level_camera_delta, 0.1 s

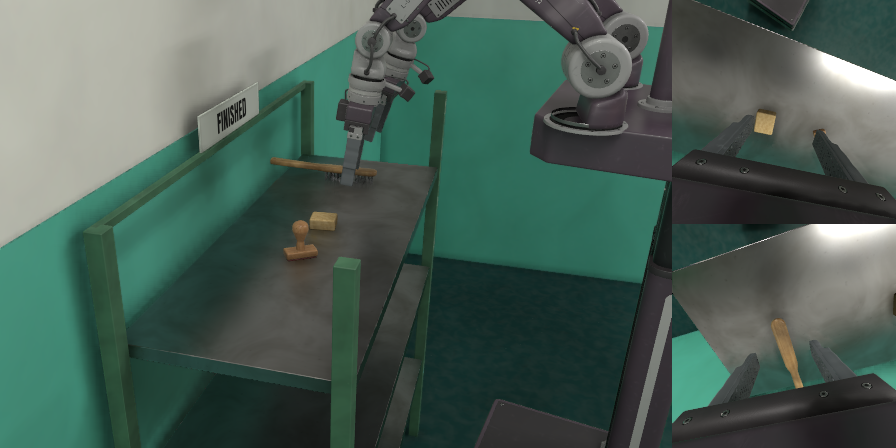R 98 461 1582, -27 96 8, -31 -1 -95, 75. L 37 455 1280, -14 99 2, -15 0 -99, 88. Camera 600, 1 41 91, 100 -2 0

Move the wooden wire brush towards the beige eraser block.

R464541513503496510500 L502496498500500499500
